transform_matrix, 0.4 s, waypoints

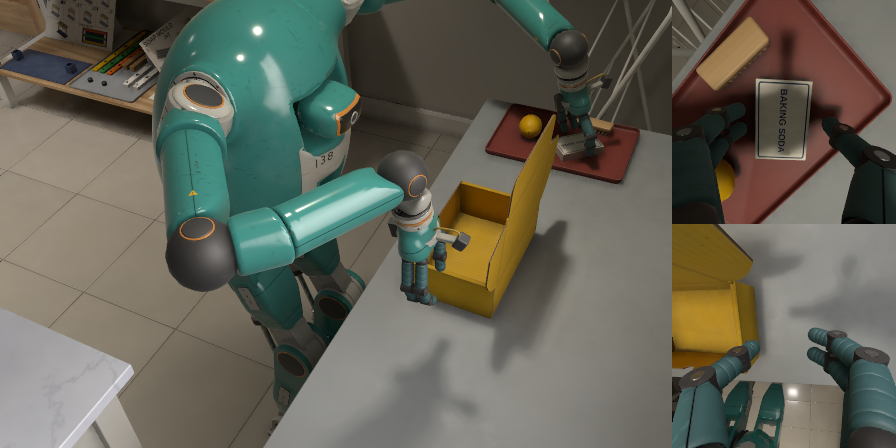R 436 -205 952, 14 13 -98, 2 -99 -13, 50, tips 0 -35 146, 12 33 147, -12 33 147. L 523 413 840, 18 15 -97, 66 -76 1, 81, tips 0 50 146, 12 -48 147, -12 -48 147. Base. Camera 748 -956 1835, -40 62 -68, 88 48 -8
right matrix: 0.990 0.023 0.142 0.436 0.005 -0.991 0.130 -0.205 0.144 -0.128 -0.981 0.952; gripper: 0.050; thumb: 0.000 -0.035 0.146; index: 0.012 0.033 0.147; middle: -0.012 0.033 0.147
left matrix: 0.732 0.656 0.185 0.523 0.638 -0.755 0.151 0.413 0.239 0.007 -0.971 0.840; gripper: 0.081; thumb: 0.000 0.050 0.146; index: 0.012 -0.048 0.147; middle: -0.012 -0.048 0.147
base: 0.000 0.000 0.000

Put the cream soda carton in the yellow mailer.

right matrix: 0.989 0.023 0.143 0.436 0.005 -0.991 0.130 -0.206 0.145 -0.128 -0.981 0.952
left matrix: 0.731 0.656 0.187 0.522 0.638 -0.755 0.152 0.414 0.241 0.008 -0.971 0.829; index: 0.012 -0.049 0.147; middle: -0.012 -0.049 0.147
